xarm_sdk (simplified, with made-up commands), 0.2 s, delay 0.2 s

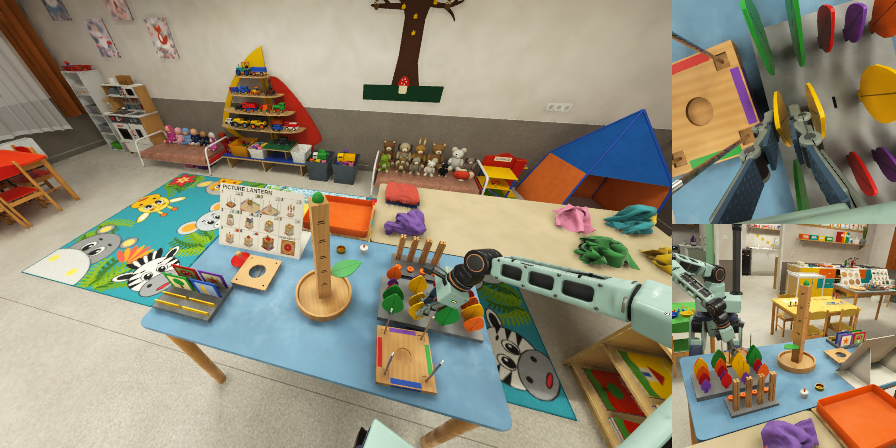R 476 140 92, -9 30 -95, 95 31 0, 14. Base. Camera -8 180 793, 65 40 -64, 52 -85 0
arm.set_servo_cartesian([475.9, 140.2, 91.7, 179.9, -18.1, 107.8])
arm.set_gripper_position(86)
base.move(0.0, 0.0, 0.0)

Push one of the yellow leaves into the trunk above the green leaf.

arm.set_servo_cartesian([475.8, 140.0, 91.7, 179.8, -18.1, 107.8])
arm.set_gripper_position(0)
base.move(0.0, 0.1, 0.0)
